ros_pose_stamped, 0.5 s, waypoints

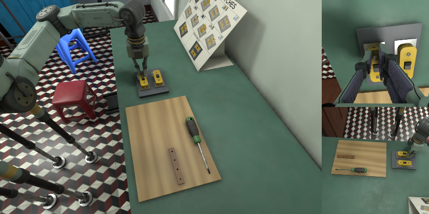R 617 210 56, 1 -1 -100, 100 2 1, 12. Camera 651 -358 552, 5 58 -81, 99 -11 -2
pose: {position: {x: 0.6175, y: 0.2096, z: 0.0556}, orientation: {x: 0.699, y: 0.715, z: 0.000, w: 0.007}}
gripper: {position: 0.0120}

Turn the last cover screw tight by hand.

pose: {position: {x: 0.6176, y: 0.2047, z: 0.1102}, orientation: {x: 0.698, y: 0.716, z: 0.001, w: 0.006}}
gripper: {position: 0.0552}
